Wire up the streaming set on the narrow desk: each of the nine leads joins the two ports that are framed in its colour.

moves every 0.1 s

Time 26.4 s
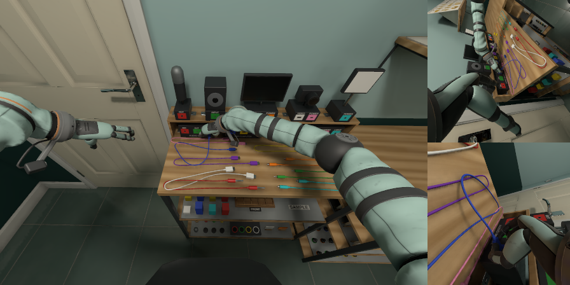C548 R492627371496590544400495503003t515527591i516549592m505538553e568571304 L427585325484590541407500462081t513510603i518411604m503410605e366561246 E500541

R501498501
Rt500507498i501492496
Rt500508497i501491495
Rt501510496i502490494
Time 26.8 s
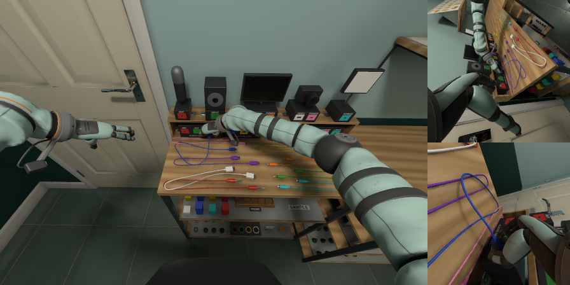C548 R492627372496590544400495503003t515527591i515548592m505538553e568572304 L427585325484590541407500462081t513510603i518411604m503410605e366561246 E500541

Rt500511495i502489494
Rt501512494i503488493
Rt500513494i500488492
Rt501513494
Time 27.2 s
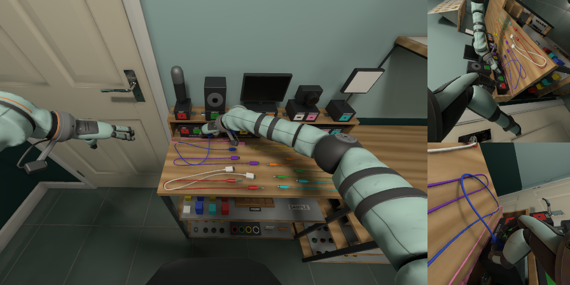C548 R492627372496590544400495503003t515527591i515548592m505538553e568572304 L427585325484590541407500462081t513510603i518411604m503410605e366561246 E500541

hold
hold
R501498499
hold
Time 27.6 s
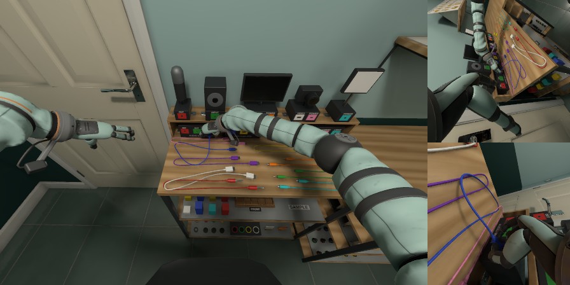C548 R492627372497590544400495503003t515527591i518548592m505538553e568571304 L427585325484590541407500462081t513510603i518411604m503410605e366561246 E500541

Rt501511495i500490493
Rt500508497i499493496
Rt500506498i499494497
Ri500494496
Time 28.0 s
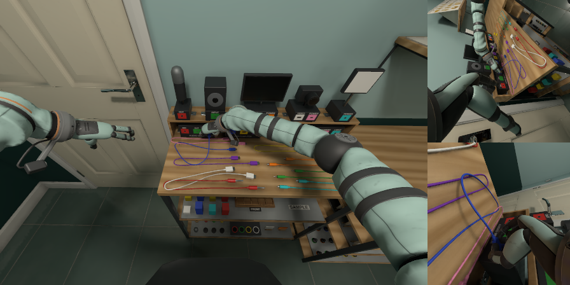C548 R492627372496590544400495503003t514527591i516548592m505538553e568571304 L427585325484590541407500462081t513510603i518411604m503410605e366561246 E500541

Rt501507497i501493496
Rt501509496i501492495
Rt502512494i502489493
Rt503519489i504483487m500500501
